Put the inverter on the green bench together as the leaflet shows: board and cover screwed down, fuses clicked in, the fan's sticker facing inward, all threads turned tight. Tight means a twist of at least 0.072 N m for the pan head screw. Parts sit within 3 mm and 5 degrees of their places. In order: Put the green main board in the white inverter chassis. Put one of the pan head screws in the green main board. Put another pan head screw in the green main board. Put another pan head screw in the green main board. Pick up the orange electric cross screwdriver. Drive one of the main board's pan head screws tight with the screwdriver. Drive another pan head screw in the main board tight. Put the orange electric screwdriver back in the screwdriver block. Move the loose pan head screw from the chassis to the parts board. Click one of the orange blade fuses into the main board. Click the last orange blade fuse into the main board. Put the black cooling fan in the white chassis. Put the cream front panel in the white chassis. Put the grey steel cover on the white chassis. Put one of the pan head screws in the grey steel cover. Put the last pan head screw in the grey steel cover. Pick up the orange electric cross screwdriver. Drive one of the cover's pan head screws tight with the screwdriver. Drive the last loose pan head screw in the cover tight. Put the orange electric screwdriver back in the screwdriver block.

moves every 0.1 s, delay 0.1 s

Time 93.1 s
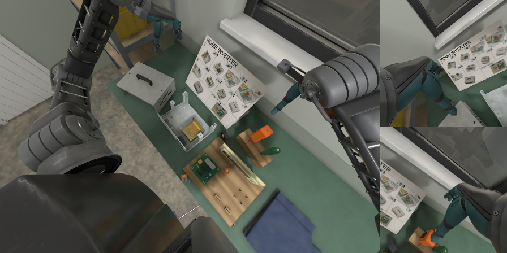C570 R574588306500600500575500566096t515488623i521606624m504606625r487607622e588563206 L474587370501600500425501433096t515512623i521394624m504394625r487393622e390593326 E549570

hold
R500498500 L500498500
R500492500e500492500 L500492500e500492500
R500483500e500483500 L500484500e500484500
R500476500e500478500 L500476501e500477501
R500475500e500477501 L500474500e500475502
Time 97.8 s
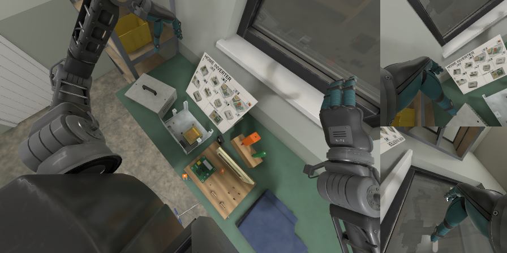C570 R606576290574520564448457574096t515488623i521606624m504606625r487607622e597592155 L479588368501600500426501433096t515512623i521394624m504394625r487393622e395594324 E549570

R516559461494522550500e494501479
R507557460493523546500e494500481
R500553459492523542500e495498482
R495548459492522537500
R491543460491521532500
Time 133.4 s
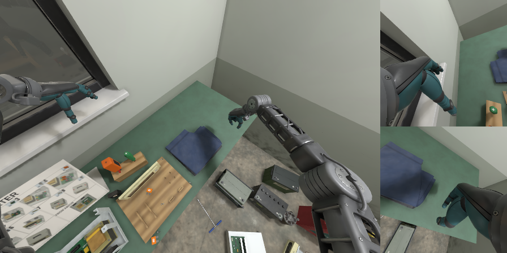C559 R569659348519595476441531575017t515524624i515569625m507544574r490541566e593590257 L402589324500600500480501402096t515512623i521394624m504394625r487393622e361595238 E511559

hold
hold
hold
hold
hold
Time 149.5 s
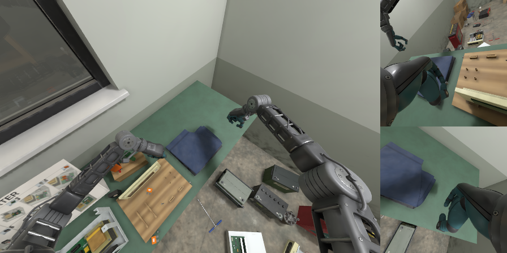C559 R569659348519595475441531575012t518528607i517565608m507544575r490540566e593590257 L457670303499600500400499496000t518462606i520448607m507455565r490458558e382627232 E511559

Rr500500501 L501483495500482500500
Rt500498501m500500501 L501484495500482500500
L501485495500481500500
Ri500501500 L500487495500481500500e502505483
L500491494500481499500
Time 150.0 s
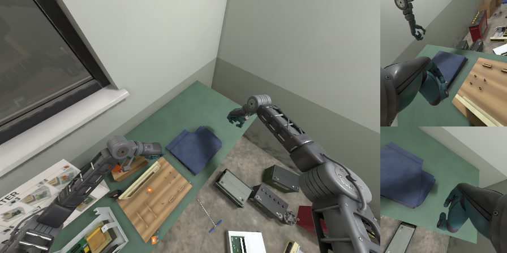C559 R569659348519595476441531575010t517530606i518564608m506544574r490540566e593590257 L457661300499600500408499462000t518462606i520448607m507455565r490458558e380627224 E511559

L501494493500482499500
L501497494501484495500
L499499496503485490500
L498501496503486488500
L498501496503486488500
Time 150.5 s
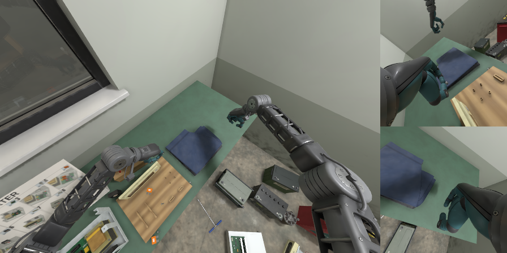C559 R569659348519595476441531575010t517529606i518565608m506544574r490540566e593590257 L458658298507600502425507435000t518462606i520448607m507455565r490458558e382630212 E511559

L499501497503486488500
R498500499 L499502496504486488500
R490500494500504501500 L499502495504486488500
R479500487499508502500 L499503495503486488500
R468499481498511503500 L499504495503486488500
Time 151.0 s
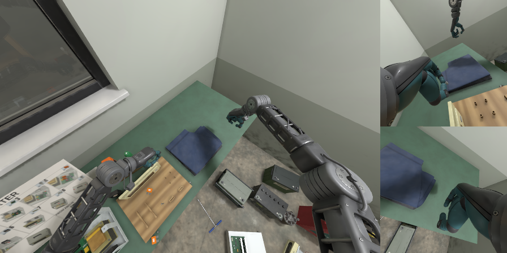C559 R567659347518595475443531576010t517529606i518565608m506544574r490540566e594590256 L458659296528595513448526419000t518462606i520448607m507455565r490458558e390632192 E511559

R459499476498514504500 L499504496504486488500
R456499473499516505500 L499504495504486488500
R455500473498516505500 L499505495503486488500
R455499474498516505500e504502496 L500505495503486488500
R455499474498516505500 L500505495503486488500e522493475
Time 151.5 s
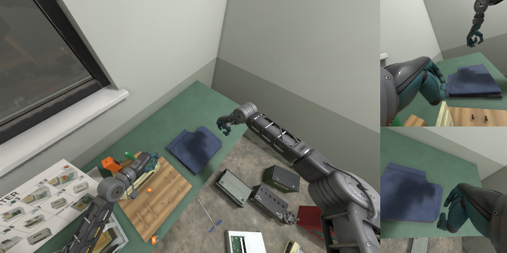C559 R546658335504595470461530587010t517529606i518565608m506544574r490540566e600593252 L458660294543586527477540411000t518462606i520448607m507455565r490458558e402631174 E511559

R456499473498516505500 L500505494504486488500
R455500473498516505500 L499506495504486488500
R455499473498516505500 L500506495503486488500
R455498473498516505500 L500506495503486488500
R455499473498516505500 L500505495503486488500
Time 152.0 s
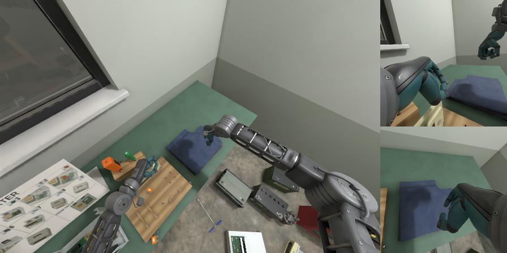C559 R521658320487594468485530594010t517529606i518565608m506544574r490540566e599596251 L458663291552573545510546412000t518462606i520448607m507455565r490458558e414627162 E511559

R455499473498516505500e486510504 L500506494503486488500
R455499473498516505500e483510505 L501505495504486488500
R456499473498516505500 L501506495504486488500
R455500472498515505500 L501505495503486488500
R455500472498515505500 L501506494503486488500e508498497
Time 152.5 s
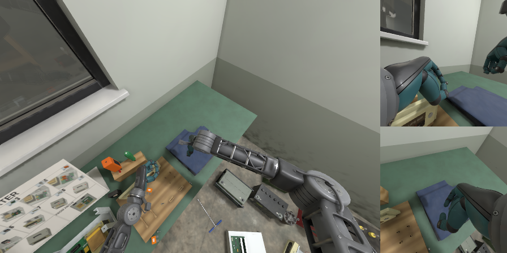C559 R496657306469591472511533594010t517529606i518565608m506544574r490540566e590602254 L458665289552558562542546422000t518462606i520448607m507455565r490458558e423624157 E511559

R455499473499516505500 L501506494503486488500e501500500
R454499473499516505500 L500506495503487489500e499502502
R454500472498516505500 L501504497503489490500e499503504
R457499473498515505500 L502504497502492492500e496503504
R464499478499513504500 L501502499501495496500e496502503
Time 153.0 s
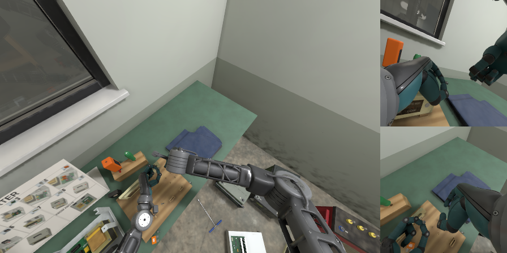C559 R471657292454586480534538586010t517529606i518565608m506544574r490540566e573611255 L458667287546543577568538438000t518462606i520448607m507455565r490458558e425624156 E511559

R473500483499510503500
R485500491 L500500500
hold
R500500500500500500500
hold
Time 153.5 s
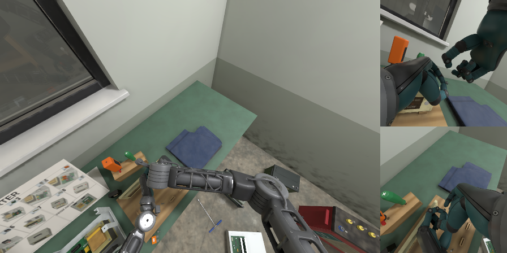C559 R459657284448584486544541580010t517529606i518565608m506544574r490540566e562615254 L458668287544541580572536441000t518462606i520448607m507455565r490458558e424625157 E511559

hold
R502505501t500501500i500499500
R503510503500500499500t500504499i500496499m500500499r500500499
R504513503t500502500i500499500m499500500
R503512502499499499500t501504498i501496498m500500499
R504512502t500499500i500500501m500500501
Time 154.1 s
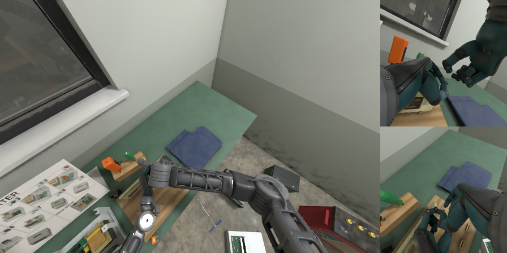C559 R460661285448584486544540580006t517532606i518562607m506544574r490540566e563616253 L458668287544541580572536441000t518462606i520448607m507455565r490458558e424624157 E511559

R502511502t500502499i500496499m500500499
R500508501500500499500t500505498i501494498m500500497r500500497
R498505500t500499501i500501500m500500501r500500501e498499502
R498503500m500500502e499498502
Rr500500502
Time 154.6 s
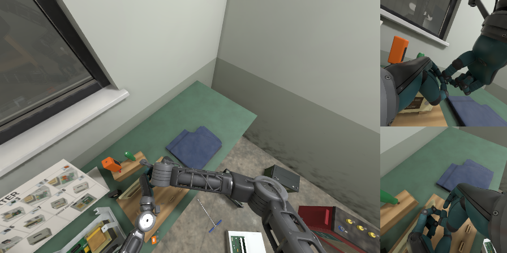C559 R461666286450585485544541580000t518535605i519558606m506543572r490540564e563617253 L458668287544541580572536441000t518462606i520448607m507455565r490458558e424625157 E511559

hold
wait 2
Rt500505500i500495500
hold
hold
Ri501495500
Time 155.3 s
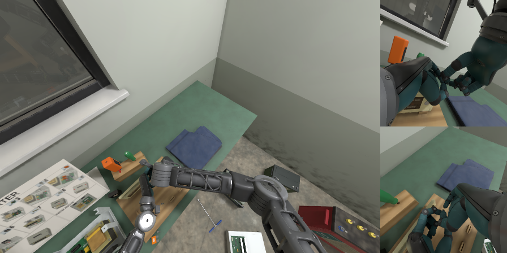C559 R461666286450585485544541580001t518535606i518559608m506543574r490540566e563617253 L458668287544541580572536441000t518462606i520448607m507455565r490458558e424624157 E511559

Rt500501500
Rt500496500i501495500
Rt500499499i500499499
Rt500503498i500498498m500500498r500500498
Ri500498498m500500497r500500497
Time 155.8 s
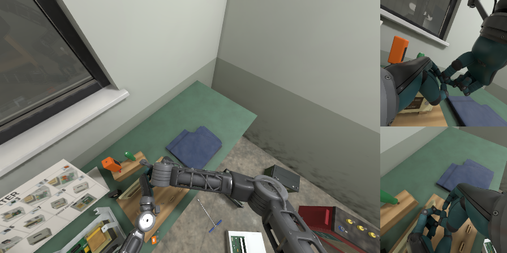C559 R461666286450585485544541580000t517534606i519554608m506543574r490540566e563617253 L458668287544541580572536441000t518463606i520448607m507455565r490458558e424624157 E511559

Rt501505498i501495498m500500497r500500497
Rt501505498i501494497m500500497r500500497
Rt501506498m500500497r500500497
Rt501506497m500500497r500500497
Ri501494497m500500497r500500497 Lt500498500i500502499
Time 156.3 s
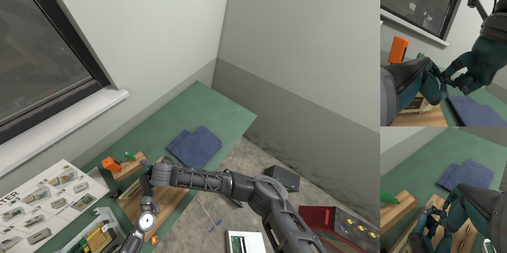C559 R461666286450585485544541580000t518536606i519554608m506544570r490540562e563617253 L458668287544541580572536441000t518463606i520448607m507455565r490458558e424624157 E511559

Rm500500497r500501497 Lt500500501i500501500
Lt500502500i500498500
Rm500500497r500501498 Lt500505501i500496500
Lt500508501i499490500m500501502r500501502
Lt500504500m500501505r500501505
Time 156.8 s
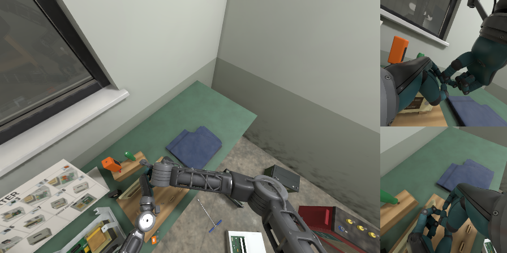C559 R461666286450585485544541580000t518536606i519554608m507544566r490541558e563617253 L458668287544541580572536441000t518464607i519447608m507455565r490458558e424624157 E511559

Rt500506497m500501498r500501499 Lt500501499m500500506r500501505
Lm500500506r500501505
Lm500500505r500501504
hold
hold
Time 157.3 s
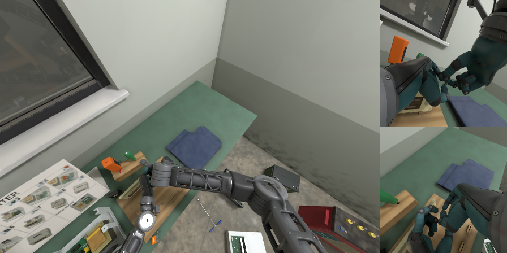C559 R461666286450585485544541580000t518536606i519554608m507545563r490542556e563617253 L458668287544541580572536441006t518468606i518438608m507456573r490460565e424624157 E511559

L498498496
L496495492e488494495
L494494489e483492495
L494495490e484492496
L497497494
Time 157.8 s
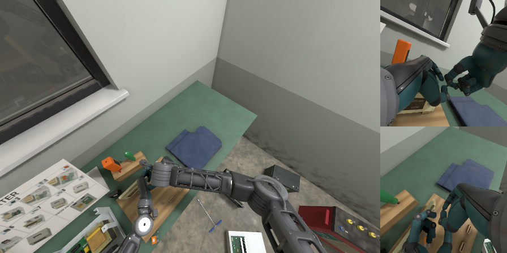C559 R460665286450585485544541580000t518536606i519554608m507545563r490542556e563617253 L456666283544541580572536441006t518468606i518438608m507456574r490460566e420622156 E511559

hold
hold
hold
hold
L495495491e485492497
L489491482500501500500e470483495
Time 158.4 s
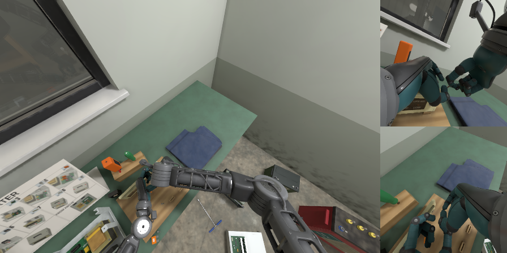C559 R461666286450585485544541580000t518536606i519554608m507545563r490542556e563617253 L456665282544541580572536441006t518468606i518438608m507456574r490460566e418621155 E511559

L486490478499505504500e457476497
L488490481498510508500e452474502
L490490485498513511500e456473503
L491490488498514511500e462474506
L494492493498513511500e458478515
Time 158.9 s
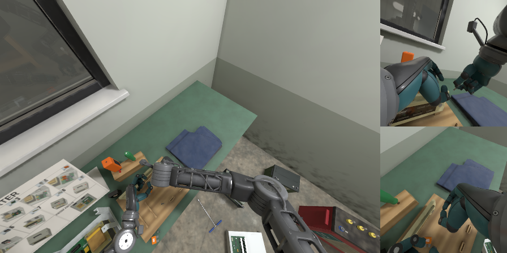C559 R461666286450585485544541580000t518536606i519554608m507545563r490542556e563617253 L450660272550549571558543430006t518468606i518438608m507456574r490460566e397609154 E511559

L496492499499511509500e444481535
L496492504498511509500e436480554
L496492509497512511500e440478564
R500500500 L498493513498513511500e449476569
L500493513498512509500e461475569
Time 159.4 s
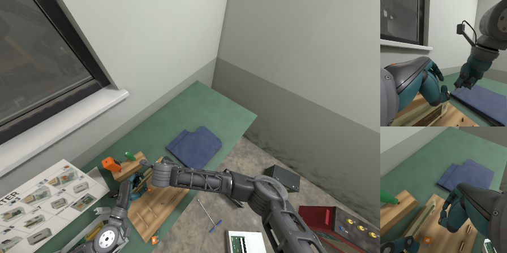C559 R460666286450585485544541580000t518536606i519554608m507545563r490542556e563617253 L448656273554562557532548418006t518468606i518438608m507456574r490460566e369597175 E511559

L499494513498510508500e468471574
L499495511498508507500e476467584
L499495510499508507500e487463593
L500495509499507506500e500460594
L501497508499507506500e512462588
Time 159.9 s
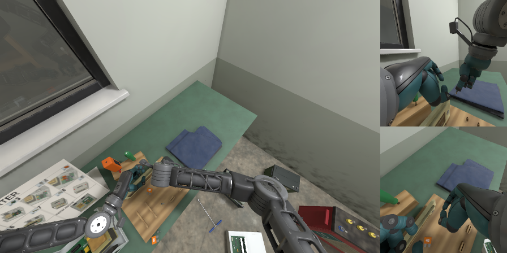C559 R461666286450585485544540580000t518536606i519554608m507545563r490542556e563617253 L447654279554570546511549413006t518468606i518438608m507456574r490460566e353580218 E511559

L500496509499507506500e521462578
L500494512498509508500
L500492516498512510500e525453543
Ri502493496r500501500 L499491519498514512500e522451525
L499491518498514512500e523450520
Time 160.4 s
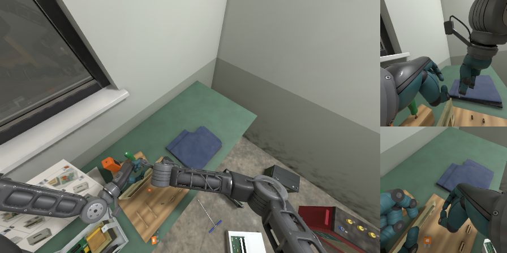C559 R461666286450585485544540580000t518536606i519554608m507545563r490542556e563617253 L447651285551579535488547412006t518468606i518438608m507456574r490460566e364558255 E511559

L499491518497514512500e526452517
L499492519497514512500e528456513
L500491519498514512500
L500491518498514512500e521466501
L500491518498514512500e511473493
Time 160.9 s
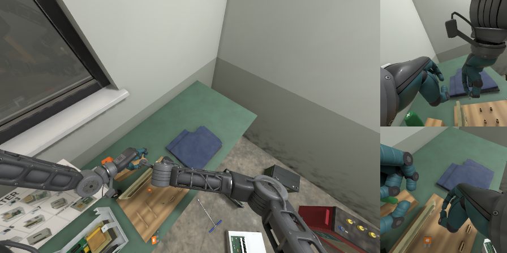C559 R461666286450585485544541580000t518536606i521554608m507545563r490543556e563617253 L447646295539590520457537418006t518468606i518438608m507456574r490460566e377534263 E511559

L500491518497514512500e505481489
L501491518497515512500e500487488
L501491518498515512500e499491491
L501491518498514511500
L502492518498514511500e476517485
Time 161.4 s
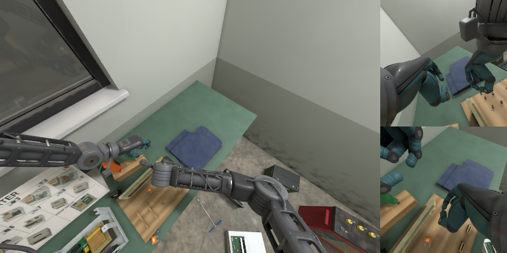C559 R461666286450585485544541580000t518536606i521554608m507545563r490543556e563617253 L447642304521597507430520432006t518468606i518438608m507456574r490460566e380524258 E511559

L502494516498512510500e454548475
L500494512498510508500e451566472
L498495511499508507500e470551483
L499495510499508507500e490525498
L499496510499507507500
